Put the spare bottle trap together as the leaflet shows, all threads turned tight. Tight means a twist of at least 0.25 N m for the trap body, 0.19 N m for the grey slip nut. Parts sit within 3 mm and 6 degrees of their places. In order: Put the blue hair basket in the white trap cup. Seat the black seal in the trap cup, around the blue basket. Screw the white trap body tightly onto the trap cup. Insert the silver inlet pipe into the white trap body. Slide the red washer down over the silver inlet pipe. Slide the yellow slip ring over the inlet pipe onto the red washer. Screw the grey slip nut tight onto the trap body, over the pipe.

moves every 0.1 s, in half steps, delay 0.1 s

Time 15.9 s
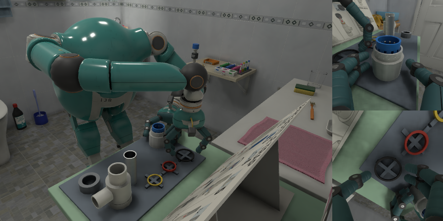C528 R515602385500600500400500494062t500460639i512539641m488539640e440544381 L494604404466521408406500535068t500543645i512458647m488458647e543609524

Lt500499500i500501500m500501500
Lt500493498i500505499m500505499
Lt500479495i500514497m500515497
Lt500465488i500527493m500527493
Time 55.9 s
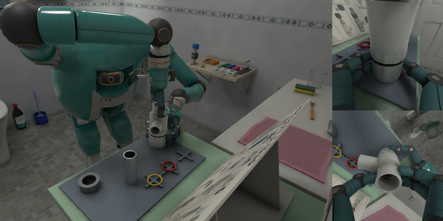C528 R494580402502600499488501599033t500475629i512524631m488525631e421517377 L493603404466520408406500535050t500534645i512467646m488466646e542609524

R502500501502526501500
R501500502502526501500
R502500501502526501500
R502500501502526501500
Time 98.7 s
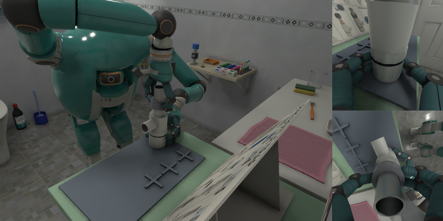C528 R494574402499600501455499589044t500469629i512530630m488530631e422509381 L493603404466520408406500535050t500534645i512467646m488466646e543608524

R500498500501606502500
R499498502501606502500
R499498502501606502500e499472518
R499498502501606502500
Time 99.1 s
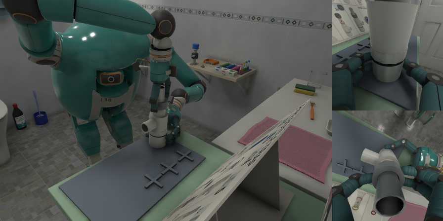C528 R493574402500600501531499595044t500469629i512530631m488530631e422505384 L493603404466520408406500535050t500534645i512467646m488466646e543608524

R499498502501598502500t500507498i500493498m500493498
R500498500502558501500t500502499i500498499m500498499
R500498500500510500500t500499500i500501500m500501500
R500498500500458500500t500498500i500502500m500502500
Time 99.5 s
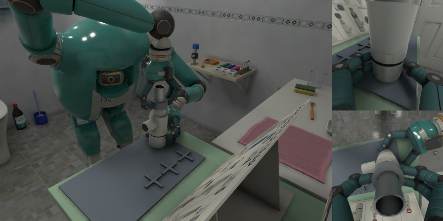C528 R493574402500600502576499565046t500468629i512530631m488530631e421500387 L493603404466520408406500535050t500534645i512467646m488466646e543608524

R500498500501416498500t500498501i500503502m500503502
R501500498499398498500t500498502i500503504m500504504
R501502498499396498500t500498502i500503503m500503503e502520488
R500500500499396498500
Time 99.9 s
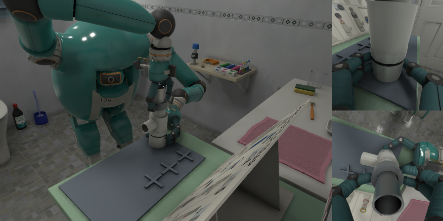C528 R493574402499600501526499597052t500465631i512534634m488534634e421504384 L493604404466520408406500535050t500534645i512467646m488466646e543609524

R500500500499396498500
R500500500501396498500
R500500500501396498500t500500501
R500500500499396498500e502514492
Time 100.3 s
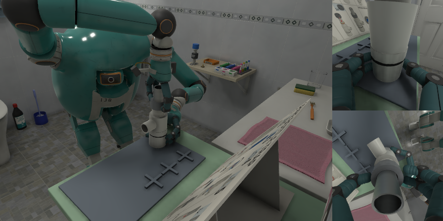C528 R494574402499600501451498587054t500464631i512535634m488535634e422509382 L493604404466520408406500535050t500534645i512467646m488466646e543609524

R500500500499396498500t500500501
R500500500499396498500
R500502500499398498500
R500500500499398498500
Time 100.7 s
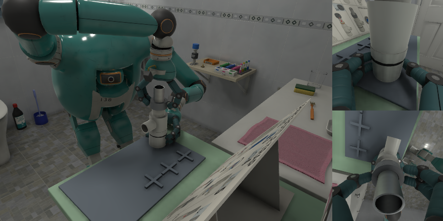C528 R494574402499600500404499528054t500464633i512535634m488535634e423513380 L493604404466520408406500535050t500534645i512467646m488466646e543608524

R500500500501396498500e500514494
R498502501501396498500
R499500502499396498500
R498500499499396498500
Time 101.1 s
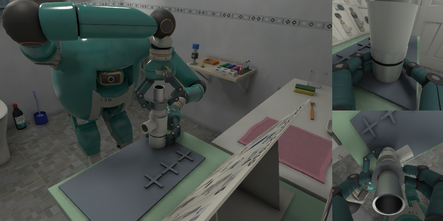C528 R493574402500600499411499454054t500464633i512535634m488535634e423516378 L493604404466520408406500535050t500534645i512467646m488466646e543608524

R500500500499396498500
R501500498499396498500e498516493
R500500500501396498500
R498500499501396498500
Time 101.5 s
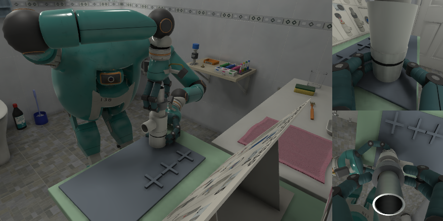C528 R494574402501600499469499405054t500464633i512535634m488535634e423521376 L493603404466520408406500535050t500534645i512467646m488466646e543608524

R498500499499396498500e499512496
R500500500499396498500
R500500500499402498500t500504497i500496496m500496496
R501500498501428498500t500505497i500495497m500495497
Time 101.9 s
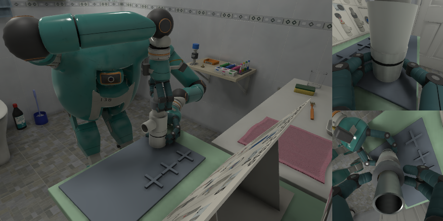C528 R493574402501600499544499410053t500464633i512535634m488535634e423524375 L493604404466520408406500535050t500534645i512467646m488466646e543608524

R500500500500458500500i500495497m500495497
R500500500500482500500t500501500i500500499m500496499
R500500500500494500500t500499502m500500499
Rt500504501i500496499m500497499
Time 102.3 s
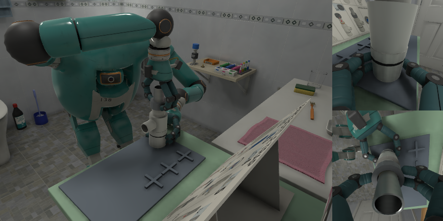C528 R493574402501600500567499426047t500467631i512531631m488531631e423526375 L493604404466520408406500535050t500534645i512467646m488466646e543609524

Rt500509498i500492498m500494498
Rt500511497i500492498m500493498
Rt500510496i500491497m500491497
R500500500500508500500t500510494i500491497
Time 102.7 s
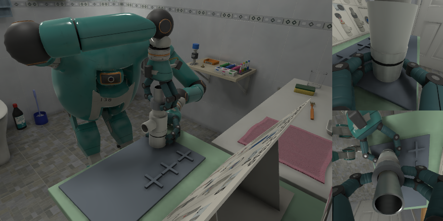C528 R493574402501600500567499426044t500469631i512530631m488530631e423526375 L493604404466520408406500535050t500534645i512467646m488466646e543609524

R500500500500544500500
R500498500499584502500e494478505
R499498502501602502500
R501498502501606502500
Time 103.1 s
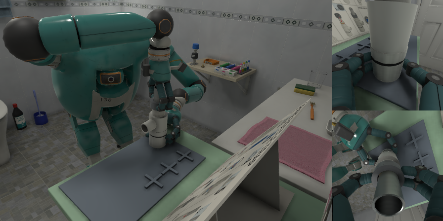C528 R493574402501600499532499405044t500469630i512530630m488530630e423524375 L493603404466520408406500535050t500534645i512467646m488466646e543608524

R502498501501608502500
R502498501501608502500
R499498502501606502500e500478508
R499498502501606502500
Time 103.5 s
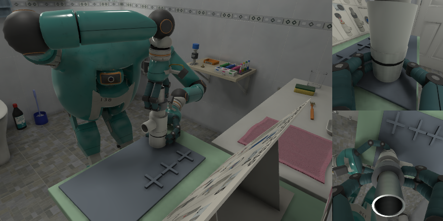C528 R493575402500600499455499411044t500469630i512530630m488530630e423521376 L493603404466520408406500535050t500534645i512467646m488466646e543608524

R500498500502608501500
R502498501502608501500
R502498501501606502500
R502498501501606502500e499476510
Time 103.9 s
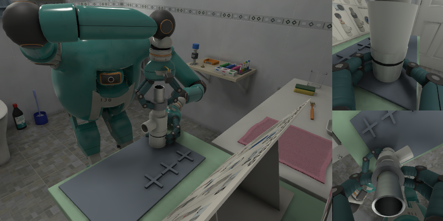C528 R494575402499600499405499470044t500469630i512530630m488529630e423517378 L493603404466520408406500535050t500534645i512467646m488466646e543608524

R500498500501608502500
R500498500501608502500
R500500500499606502500
R500498500499606502500
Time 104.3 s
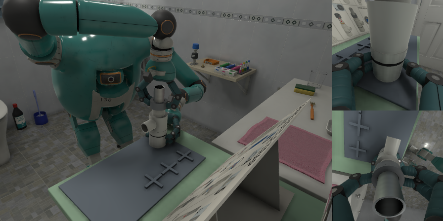C528 R494575402499600500412499547044t500469630i512530630m488529630e423513379 L493603404466520408406500535050t500534645i512467646m488466646e543608524

R500498500501608502500e497476511
R500498500501608502500
R500498500501606502500
R500498500501608502500
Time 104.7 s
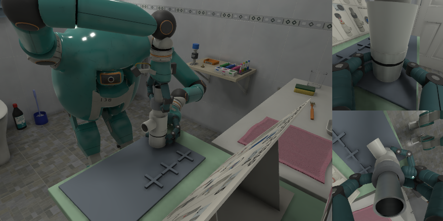C528 R494575402499600501472499596044t500469630i512530630m488529631e422508382 L493603404466520408406500535050t500534645i512467646m488466646e543608524

R500498500501608502500
R499498502501606502500e497470518
R499498502501606502500
R499498502501600502500t500507497i500493498m500494498
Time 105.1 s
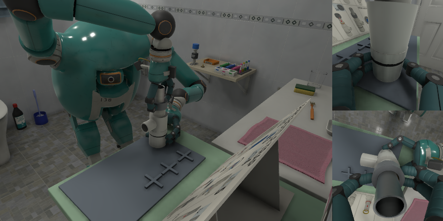C528 R493575402500600502549499587044t500469629i512530631m488529631e422503384 L493603404466520408406500535050t500534645i512467646m488466646e543608524

R500498500500560500500t500503499i500498499m500498499
R500498500500510500500t500499500i500501500m500501500
R500498500501454498500t500498500i500502500m500502500
R500498500501414498500t500497501i500503502m500503502
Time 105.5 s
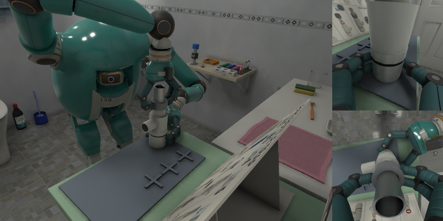C528 R493575402500600501572499569046t500467630i512531631m488530631e421500387 L493603404466520408406500535050t500534645i512467646m488466646e543608524

R500500500499398498500t500497502i500504504m500504503
R501502498499394498500i500503503m500503503
R500502500499394498500
R500500500499394498500t500500501e503518490
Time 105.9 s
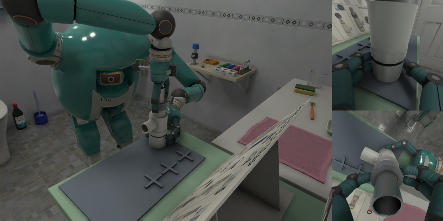C528 R493575402499600502505498600054t500464631i512535634m488534634e422506383 L493604404466520408406500535050t500534645i512467646m488466646e543609524

R500500500499394498500
R500500500499394498500t500500501
R498502499499394498500
R500500500499394498500e502516492
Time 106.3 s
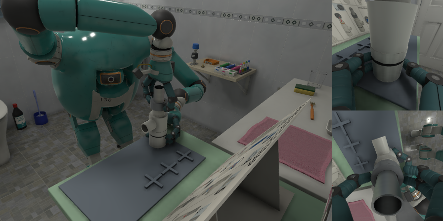C528 R494575402499600500433499574054t500464633i512535634m488535634e422510381 L493604404466520408406500535050t500534645i512467646m488466646e543609524

R500500500499394498500
R500500500499394498500
R498502499501394498500
R500500500499394498500
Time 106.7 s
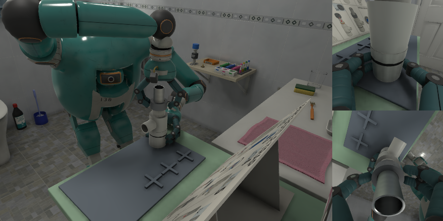C528 R494575402499600500400499504054t500464633i512535634m488535634e422514379 L493604404466520408406500535050t500534645i512467646m488466646e543608524

R500500500499394498500e499510496
R500500500499394498500
R500498500499394498500
R498500499499394498500
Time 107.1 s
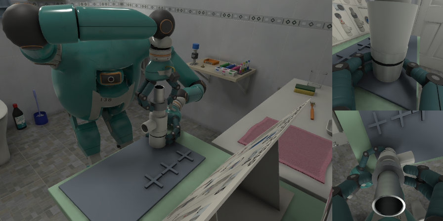C528 R494575402500600499420500440054t500464633i512535634m488535634e423518377 L493604404466520408406500535050t500534645i512467646m488466646e543608524

R500502500499394498500
R500500500499394498500e499512496
R500500500501394498500
R498500499501392498500
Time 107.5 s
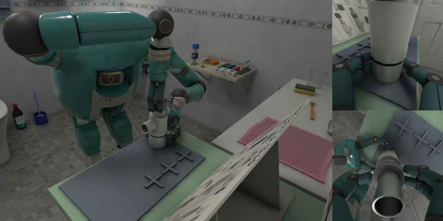C528 R494574402501600499497499400054t500464633i512535634m488535634e423522376 L493604404466520408406500535050t500534645i512467646m488466646e543608524

R499502498499394498500
R501500498499400498500t500504497i500495497m500496497
R500500500498426499500t500506497m500495497
R500500500500458500500t500505497i500495497m500495497
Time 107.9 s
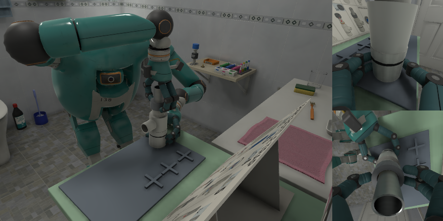C528 R493575402501600500565499424050t500466632i512533633m488533633e423526374 L493604404466520408406500535050t500534645i512467646m488466646e543608524

R500500500500482500500t500501500i500496499m500496499e500498500
Rt500500502i500499500m500499500
Rt500505500i500497499m500497499
Rt500510498i500494498m500494498
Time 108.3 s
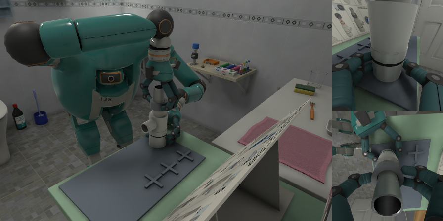C528 R493575402501600500575499433047t500467632i512531631m488530631e423526374 L493603404466520408406500535050t500534645i512467646m488466646e542608524

Rt500511497i500493498m500493498
Rt500510496i500491497m500491497
R500500500500506500500t500512493i500489496m500489496
R500500500500540500500t500519489i500483493m500484493
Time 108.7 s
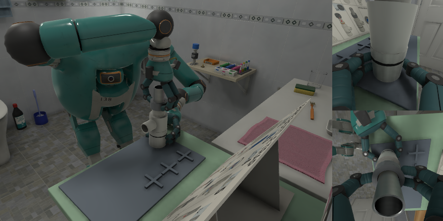C528 R493575402501600500574499433044t500469631i512530631m488530631e423526374 L493603404466520408406500535050t500534645i512467646m488466646e542608524

R500498500500580500500i500483493m500483493
R499498502501598502500t500521489i500481493m500481493e498480506
R501498502501600502500
R501498502501600502500
